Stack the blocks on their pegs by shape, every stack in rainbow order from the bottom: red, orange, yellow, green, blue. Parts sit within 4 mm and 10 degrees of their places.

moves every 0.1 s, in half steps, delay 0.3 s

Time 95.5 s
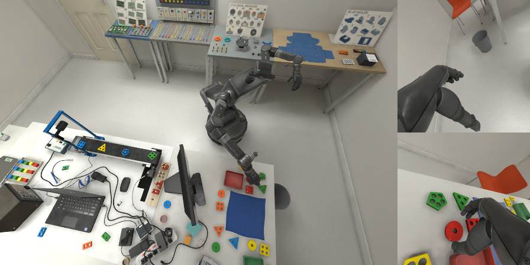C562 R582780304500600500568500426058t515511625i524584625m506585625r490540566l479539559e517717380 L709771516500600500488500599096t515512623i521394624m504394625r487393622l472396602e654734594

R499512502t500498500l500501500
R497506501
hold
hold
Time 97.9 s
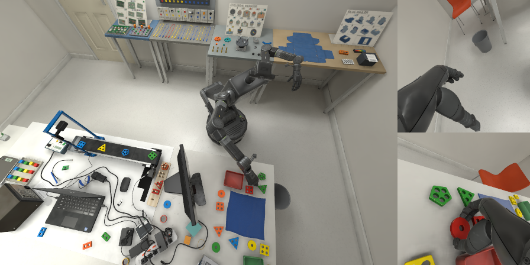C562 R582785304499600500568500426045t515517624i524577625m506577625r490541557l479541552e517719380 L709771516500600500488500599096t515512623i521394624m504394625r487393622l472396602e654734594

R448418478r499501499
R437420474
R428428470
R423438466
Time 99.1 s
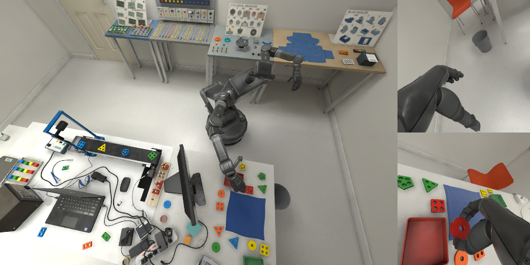C562 R549757289501600500568499426045t515517624i524577625m506577625r490542556l478542551e517718380 L709771516500600500488500599096t515512623i521394624m504394625r487393622l472396602e654734594

hold
B502505495
B506514487
B512524477
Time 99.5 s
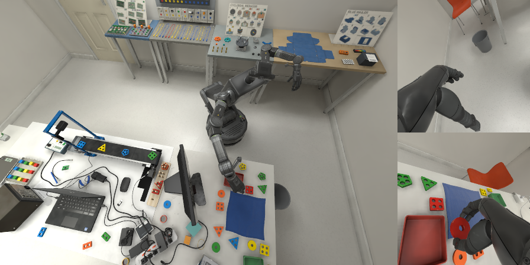C562 R549757289500600500568499426045t515517624i524577625m506577625r490542556l478542551e517718380 L709771516500600500488500599096t515512623i521394624m504394625r487393622l472396602e654734594

B517534468
B521542460
B524549453
B527554448
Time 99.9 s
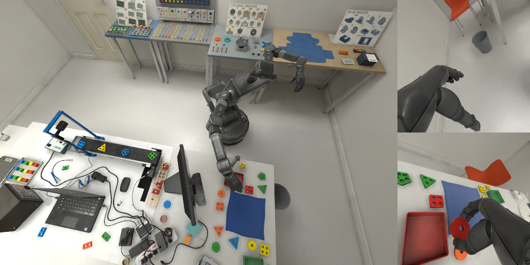C562 R546757292501600499563499422045t515517624i524577625m506577625r490542556l478542551e519718385 L719771509501600500494500600096t515512623i521394624m504394625r487393622l472396602e670734590

B529557444
B531560442
B532560441
B530558444
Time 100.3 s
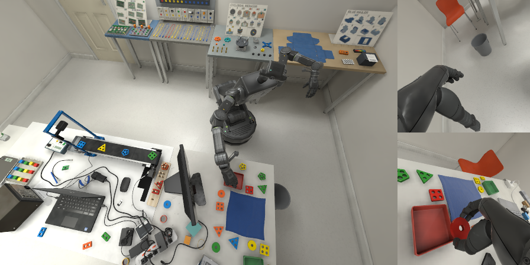C562 R539757301500600499550499414045t515517624i524577625m506577625r490542556l478542551e527718397 L743771489500600499509500600096t515512623i521394624m504394625r487393622l472396602e706734576

B528555447
B526550451
B522544457
B518537465
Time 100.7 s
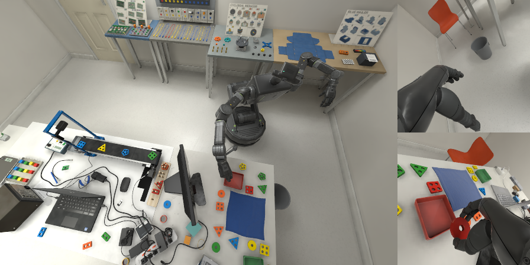C562 R533757311500600499535499406045t515517624i524577625m506577625r490542556l478542551e537718408 L766771462500600500526500596096t515512623i521394624m504394625r487393622l472396602e745734554

B514529472
B509519482
B504508491
B500500491
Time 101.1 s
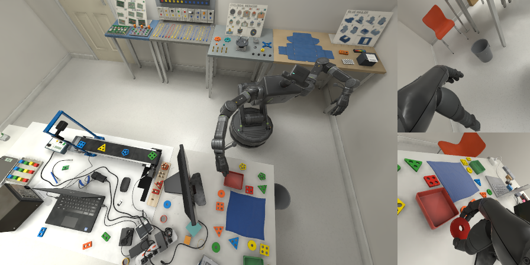C562 R530757318500600499524499403045t515517624i524577625m506577625r490542556l478542551e544718414 L779771442500600500537500593096t515512623i521394624m504394625r487393622l472396602e767734537

B498494479
B497490462
B496487447
B495485439
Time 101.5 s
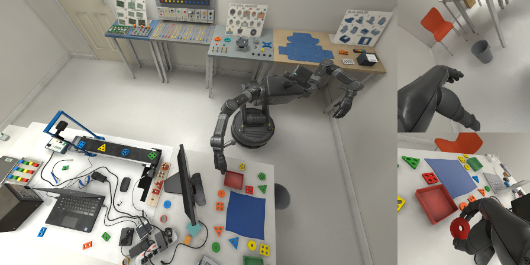C562 R524757323500600499520499402045t515517624i524577625m506577625r490542556l478542551e542718418 L777771437500600499541500591096t515512623i521394624m504394625r487393622l472396602e769734532

B495483434
B495484436
B496486441
B497489454
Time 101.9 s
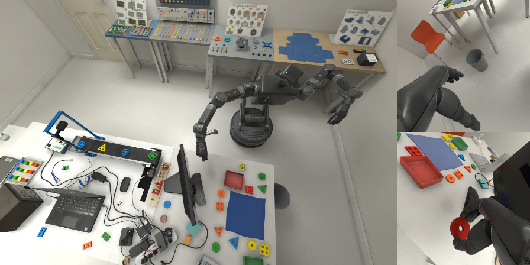C562 R489757351500600499503499400045t515517624i524577625m506577625r490542556l478542551e524718441 L759771419500600499556500583096t515512623i521394624m504394625r487393622l472396602e768734514

B498492469
hold
B502497499
B507492505
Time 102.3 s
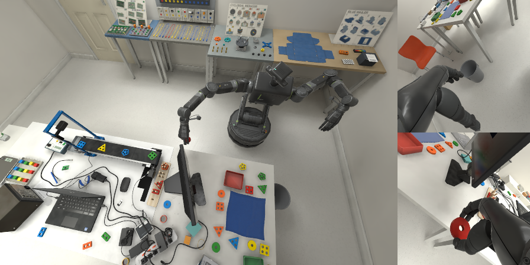C562 R465757378500600499489499401045t515517624i524577625m506577625r490542556l478542551e513718462 L741771407500600500567500574096t515512623i521394624m504394625r487393622l472396602e764734499

Rt500516497r500501500 B513485507
B519479510
B524474513
B529469516
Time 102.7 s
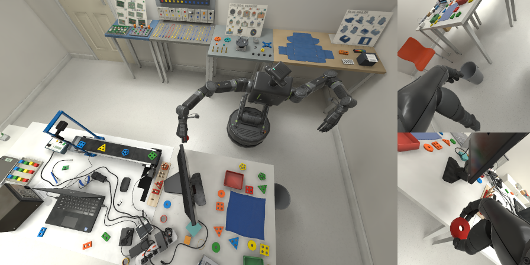C562 R463756375500600499490499401045t515517624i524577625m506577625r490542556l478542551e509718460 L739771406500600499567501575096t515512623i521394624m504394625r487393622l472396602e760734498

B532464518
B536459520
B540456522
B544453523
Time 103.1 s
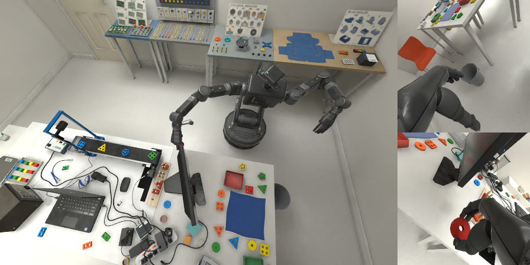C562 R453757359500600499494499400045t514517624i524576625m506577625r490543556l478542551e495718446 L727771403500600499563501578096t515512623i521394624m504394625r487393622l472396602e744734496

B546451524
B547449525
B548448526
B549447527
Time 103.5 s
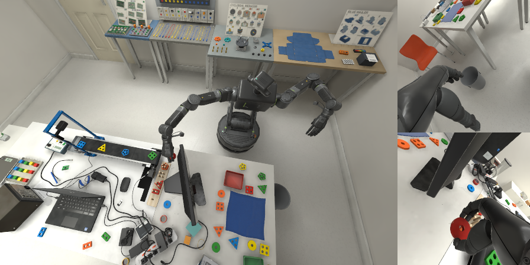C562 R438757334500600499501499400045t514517624i524576625m506577625r490543556l478542551e475718424 L709771397500600499558500582096t515512623i521394624m504394625r487393622l472396602e720734491

B549447527
B547448526
B546449525
Rt502517497 B543453523
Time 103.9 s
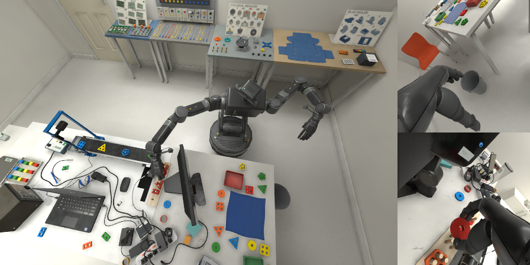C562 R424757304500600499509499400045t514517624i524576625m506577625r490543556l478542551e454718397 L689771388500600499551500586096t515512623i521394624m504394625r487393622l472396602e693734483

B542455522
B538459520
B534463519
B530466517
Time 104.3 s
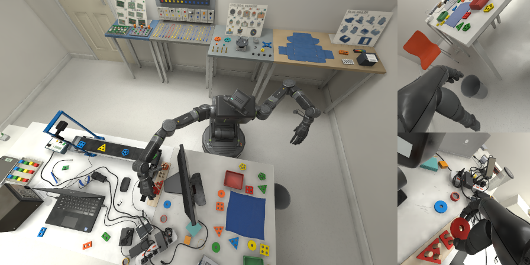C562 R413757277500600499516499401045t515517624i524577625m506577625r490543556l478542551e436718371 L671771379500600499545500589096t515512623i521394624m504394625r487393622l472396602e668734474

B525472513
B520477511
B515484508
B509489505
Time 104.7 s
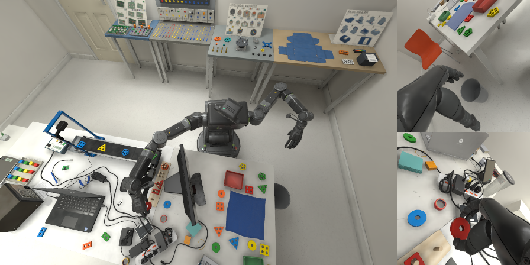C562 R407757257500600499521499402045t515517624i524577625m506577625r490543556l478542551e425718352 L659771372500600500540500592096t515512623i521394624m504394625r487393622l472396602e652734467

B504495502
hold
hold
hold
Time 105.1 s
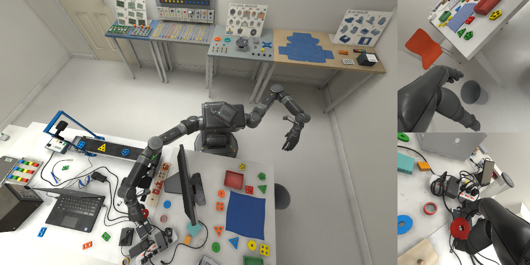C562 R405757250500600500523499403045t515517624i524577625m506577625r490543556l478542551e422718346 L655771369500600500539500592096t515512623i521394624m504394625r487393622l472396602e646734464

hold
hold
hold
hold
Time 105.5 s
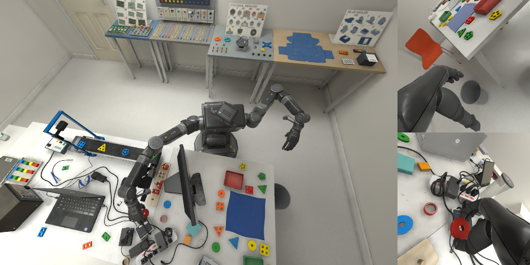C562 R405757250500600499523499403045t515517624i524577625m506577625r490543556l478542551e422718346 L656771370500600500539500592096t515512623i521394624m504394625r487393622l472396602e647734464

R503504520500492500500
R504510536500482500500
R502514546500474500500
R505516549500468500500
R505520549500464500500
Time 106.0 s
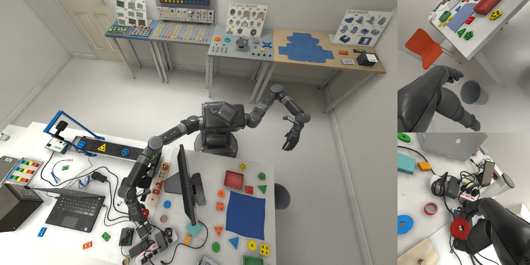C562 R406758253500600500527500404045t515517624i524577625m506577625r490543556l478542551e419718349 L656771370500600500539500592096t515512623i521394624m504394625r487393622l472396602e647734464

R504520546500462500500
R504522544501466498500
R505520543503470499500
R505518536502476501500
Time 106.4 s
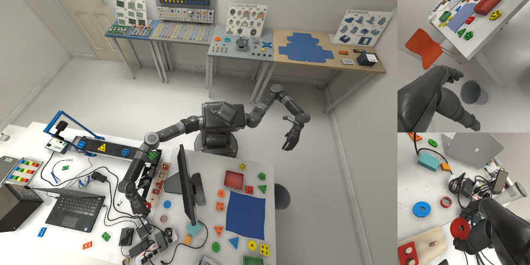C562 R406762262500600499549499413045t515517624i524577625m506577625r490543556l478542551e413722356 L656771370500600500539500592096t515512623i521394624m504394625r487393622l472396602e647734464

R504516529500484500500t503517497
R502508518500492500500
hold
hold
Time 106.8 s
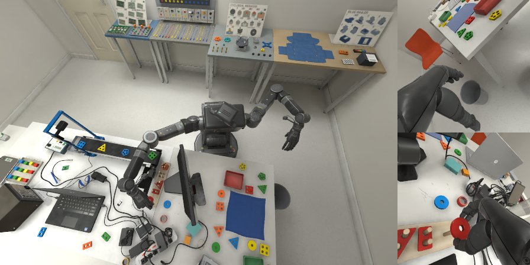C562 R407768271500600500566500425045t515517624i524577625m506577625r490543556l478542551e410724360 L656771370500600500539500592096t515512623i521394624m504394625r487393622l472396602e647734464

hold
hold
hold
R502498501t500517497i500492499m499493499
hold
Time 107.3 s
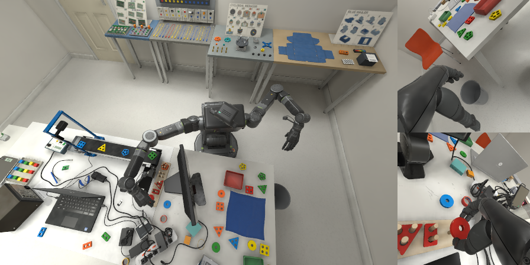C562 R407768272500600500567500426045t516516624i524577625m506577625r490543556l478542551e410725361 L656771370500600500539500592096t515512623i521394624m504394625r487393622l472396602e647734464

hold
R501498503
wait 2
R499498502
R497500503
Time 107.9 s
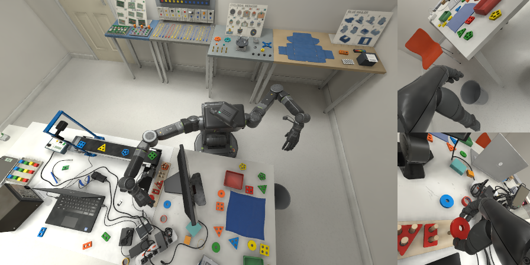C562 R408768272500600500567500426045t515517624i524577625m505577625r490543556l478542551e409725361 L656771370500600500539500592096t515512623i521394624m504394625r487393622l472396602e647734464

R497504501
R499508502
R502508501
R501508503
R501508503
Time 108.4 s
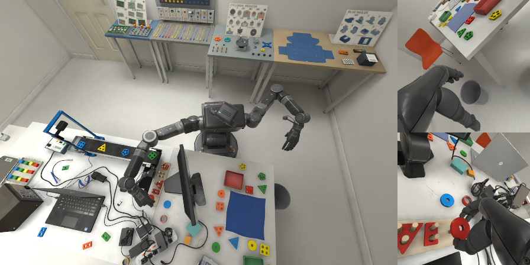C562 R407769272500600500567500426045t515517624i524577625m505577625r490543556l478542551e409725361 L656771370500600500539500592096t515512623i521394624m504394625r487393622l472396602e647734464

R499508502
R500508500
R500508500
R502508501
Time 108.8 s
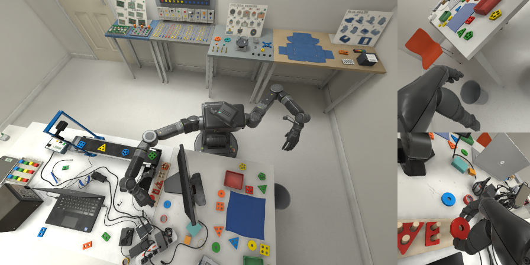C562 R407772272500600500567500426045t515517624i524577625m505577625r490543556l478542551e409726361 L656771370500600500539500592096t515512623i521394624m504394625r487393622l472396602e647734464

R501508503
R501508503
R499508502
R500508500
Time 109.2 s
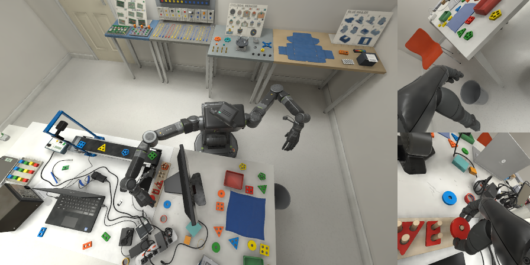C562 R407774272500600500567500426045t515517624i524577625m505577625r490543556l478542551e409727361 L656771370500600500539500592096t515512623i521394624m504394625r487393622l472396602e647734464

R502508501
R501508503
R501508503
R499508502i498491499m501493498
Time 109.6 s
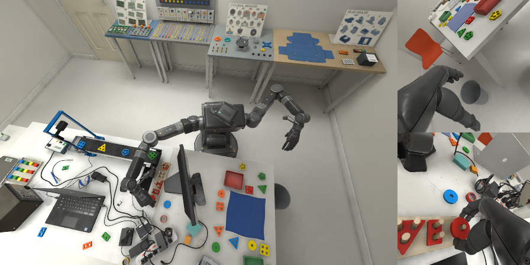C562 R407776272500600500567500426045t515517624i524577625m505577625r490543556l478542551e409728361 L656771370500600500539500592096t515512623i521394624m504394625r487393622l472396602e647734464

R500508500
R500508500
R502508501
R501508503
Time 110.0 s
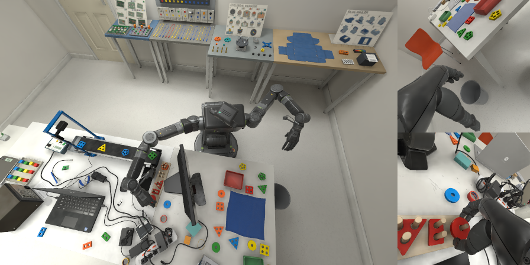C562 R407779272500600500567500426045t515517624i524577625m506577625r490543556l478542551e409728361 L656771370500600500539500592096t515512623i521394624m504394625r487393622l472396602e647734464

R501508503
R501508503
R502508501
hold
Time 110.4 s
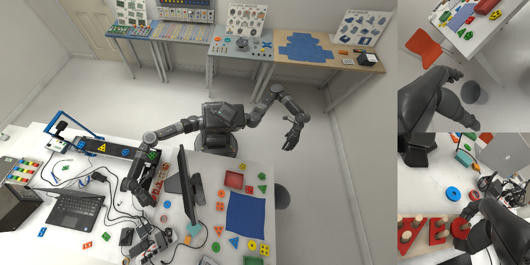C562 R407781272500600500567500426045t515517624i524577625m506577625r490543556l478542551e408729361 L656771370500600500539500592096t515512623i521394624m504394625r487393622l472396602e647734464

hold
R499496502
hold
Rt500512498i499493499m500494499
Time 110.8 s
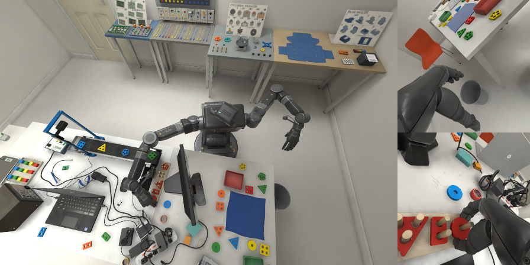C562 R407783272500600500567500426045t515517624i524577625m506577625r490543556l478542551e408730361 L656771370500600500539500592096t515512623i521394624m504394625r487393622l472396602e647734464

Rt500504500i500498500m500498500
Rt500499500i500501500m500501500
Rt500499500i500501500m500501500
Rt500499500i500502500m500502500
Rt500498500i500502500m500502500
Rt500497500i500503500m500503500
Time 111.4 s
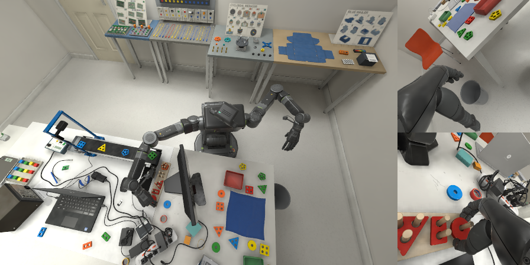C562 R407783272500600500567500426049t515515624i524578625m506578625r490543556l478542551e408730361 L656771370500600500539500592096t515512623i521394624m504394625r487393622l472396602e647734464

Rr500499501l500499501
Rr500500503l500500503
Rr500499504l501498505
Rr500497505l500499503
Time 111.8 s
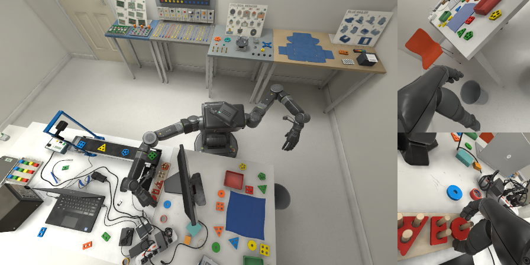C562 R407783272500600500567500426054t515512624i524581625m506581625r490543556l478542551e408730361 L656771370500600500539500592096t515512623i521394624m504394625r487393622l472396602e647734464

Rr500497504l501498503
Rr500498503l501499503
Rr500500502
R502494501r500500502l500500502
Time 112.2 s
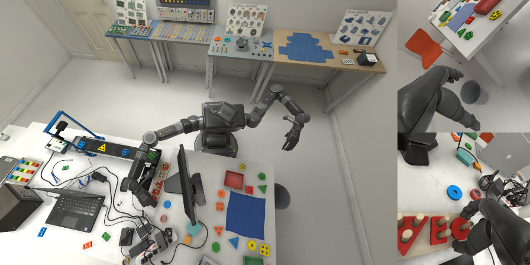C562 R407783272500600500567500426055t515512624i524581625m506582625r490539563l478539557e408730361 L656771370500600500539500592096t515512623i521394624m504394625r487393622l472396602e647734464

R502482501
R502464501r500501501l500500501
R499436502r500501501
R499414508
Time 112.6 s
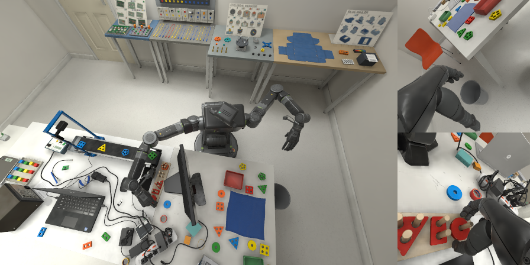C562 R407781272500600500567500426055t515512624i524581625m506582625r490539565l479539559e408729361 L656771370500600500539500592096t515512623i521394624m504394625r487393622l472396602e647734464

R497412535501502498500
R499422566501504498500
R506424579500506500500
R518416575500508500500
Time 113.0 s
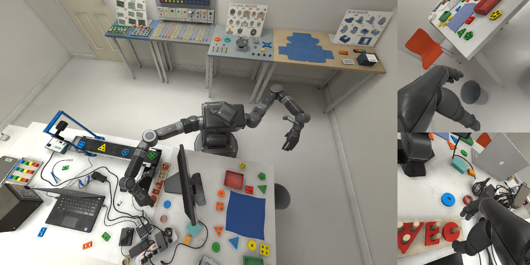C562 R407766275500600500567500426055t515512624i524581625m506582625r490540566l479539559e408724364 L656771370500600500539500592096t515512623i521394624m504394625r487393622l472396602e647734464

R529412569500510500500
R535414565502510501500
R540414562503510499500
R544414559503510499500
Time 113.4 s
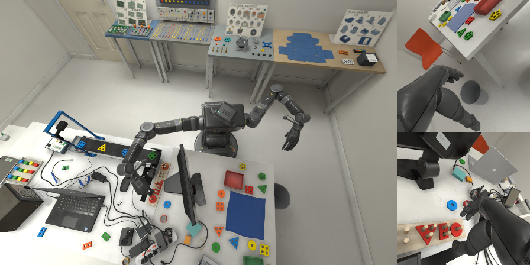C562 R410749290500600499562499422055t515511624i524581625m506582625r490540566l479539559e402726379 L656771370500600499539500592096t515512623i521394624m504394625r487393622l472396602e647734464

R548414559503510499500
R551414558500512500500
R554416555500512500500
R557418552503512499500e506474496
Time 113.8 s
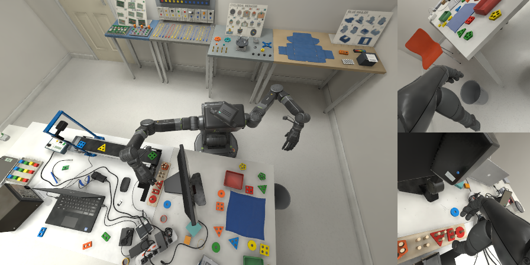C562 R419731304500600500556499417055t515511624i524581625m506582625r490540566l479539559e401726385 L656771370500600499539500592096t515512623i521394624m504394625r487393622l472396602e647734464

R563418549503512499500
R563420548502512501500
R568420547500510500500
R571422544501510498500
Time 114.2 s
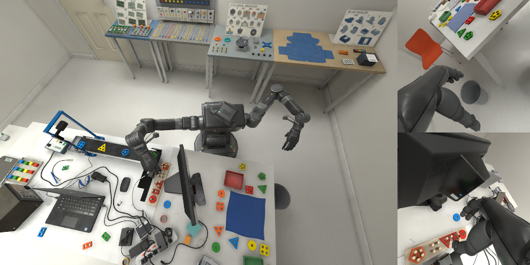C562 R431713315500600500548500412055t515511624i524581625m506582625r490540566l479539559e402721385 L656771370500600499539500592096t515512623i521394624m504394625r487393622l472396602e647734464

R577424540500510500500
R578428536500510500500
R583432529500510500500
R585436524501510498500
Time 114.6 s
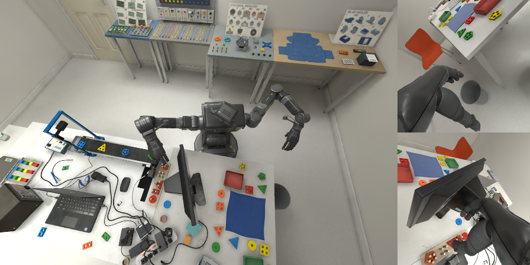C562 R448695325500600499540499408055t515511624i524581625m506582625r490540566l479539559e406708385 L656771370500600499539500592096t515512623i521394624m504394625r487393622l472396602e647734464

R585444513501508498500e545436487
R578456504e544444485
R561472491502504501500e535458486
R542484486
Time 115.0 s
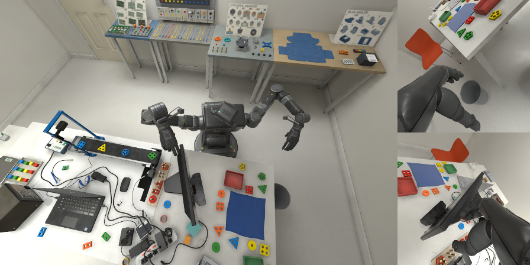C562 R464683330500600499534499406055t515511624i524581625m506582625r490540566l479539559e415693384 L656771370500600499539500592096t515512623i521394624m504394625r487393622l472396602e647734464

R521494489
hold
L498498499
hold
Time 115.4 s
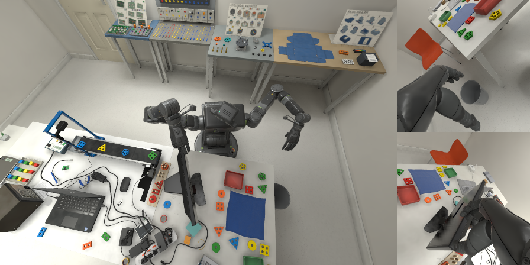C562 R474679328500600500532500405055t515511624i524581625m506582625r490540566l479539559e421686381 L656771370500600499539500592096t515512623i521394624m504394625r487393622l472396602e647734464

hold
hold
R498500499
R496500499
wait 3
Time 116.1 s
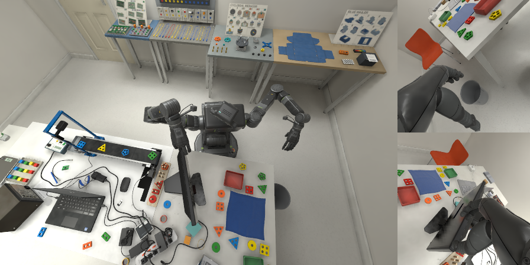C562 R474679328500600500532500405055t515511624i524581625m506582625r490540566l479539559e421686381 L656771370500600499539500592096t515512623i521394624m504394625r487393622l472396602e647734464

B499503501
B495511505
B490523511
B485535516
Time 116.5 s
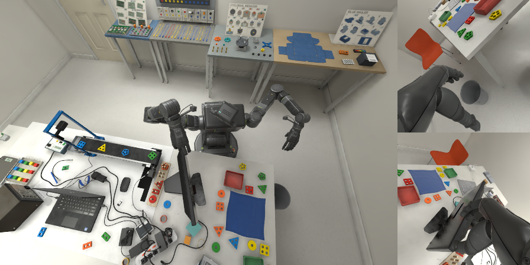C562 R474679328500600500532500405055t515511624i524581625m506582625r490540566l479539559e422686381 L656771370500600499539500592096t515512623i521394624m504394625r487393622l472396602e647734464

B481545520
B478553524
B476557526
B475558527
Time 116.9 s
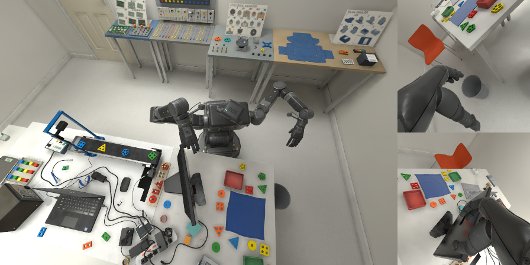C562 R492679331500600500536500407055t515511624i524581625m506582625r490540566l479539559e437686383 L672771382500600500534500594096t515512623i521394624m504394625r487393622l472396602e659734476

B475556526
B477552524
B481546521
B485537517
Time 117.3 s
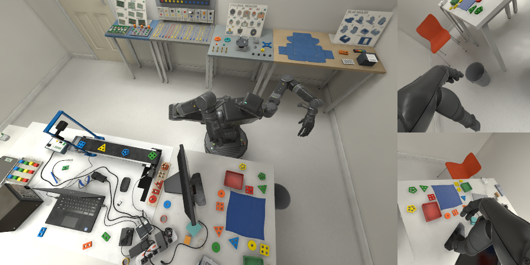C562 R524679340500600500543500410055t515511624i524581625m506582625r490540566l479539559e465686387 L699771405500600499527500596096t515512623i521394624m504394625r487393622l472396602e678734497

B489525512
B494513506
hold
hold
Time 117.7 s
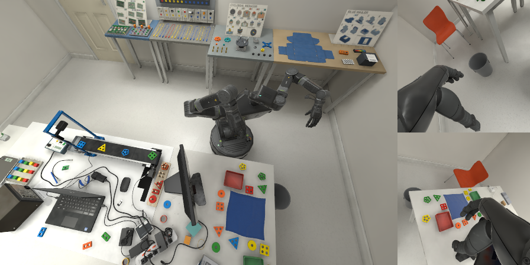C562 R545679348499600500548500412055t515511624i524581625m506582625r490540566l479539559e483687391 L717771421500600499522501598096t515512623i521394624m504394625r487393622l472396602e690734512

hold
R506498500
hold
hold
